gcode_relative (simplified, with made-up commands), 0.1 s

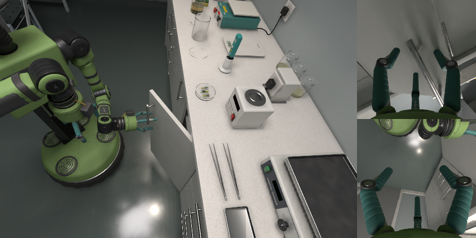R 413 3 960, 0 0 -100, 0 100 0, 102. L 459 285 719, 49 84 -24, -87 50 0, 80. Camera 798 -64 1514, -26 48 -84, 76 63 12

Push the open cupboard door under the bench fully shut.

T2 G91 G1 X8.7 Y21.9 Z4.5
